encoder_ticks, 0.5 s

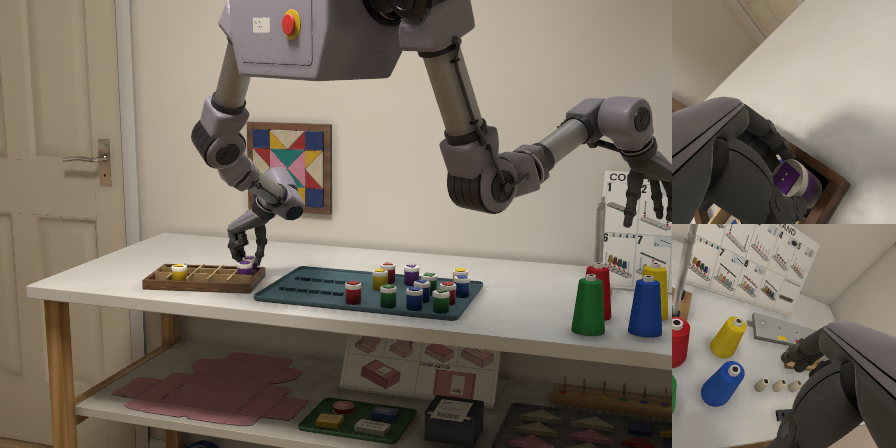R joints 18 -1 95 -1 -76 0, 576 -267 262, 0 0 -100, 100 0 0, 96, tips 15 -12 123, 26 105 124, 5 106 125, -16 106 122, -40 102 103. L joints -6 32 61 -4 -68 110, 268 651 53, 0 0 -100, 33 -95 0, 32, tips 14 -24 125, 23 -71 126, 5 -70 125, -12 -43 55, -28 -40 51. Torso joints 738. Base. Camera -960 -1298 610, 60 78 -20, 79 -61 0
2254,2042,3132,2042,1180,2047,96,15,-12,123,26,105,124,5,106,125,-16,106,122,-40,102,103,1985,2408,2743,2008,1275,3303,32,14,-24,125,23,-71,126,5,-70,125,-12,-43,55,-28,-40,51,738,0,0,2048

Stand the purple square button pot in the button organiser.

2254,2042,3132,2042,1180,2047,96,15,-12,123,26,105,124,5,106,125,-16,106,122,-40,102,103,1985,2408,2744,2008,1274,3303,38,15,-19,125,23,-75,126,5,-74,125,-12,-42,56,-27,-40,51,738,0,0,2048
